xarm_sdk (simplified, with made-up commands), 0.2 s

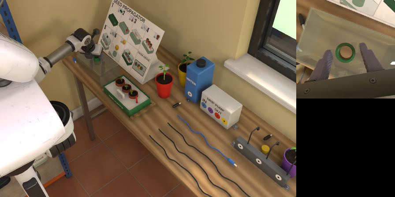R 654 541 100, 34 28 -90, 64 -77 0, 54. Base. Camera 135 -712 1217, 37 56 -74, 82 -57 -2
arm.set_servo_cartesian([654.1, 540.6, 99.5, 179.7, -26.3, 39.9])
arm.set_gripper_position(417)
base.move(0.0, 0.0, 0.0)

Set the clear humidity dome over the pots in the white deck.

arm.set_servo_cartesian([654.1, 540.9, 100.3, 179.7, -26.4, 39.9])
arm.set_gripper_position(239)
base.move(-0.2, 0.1, 0.0)
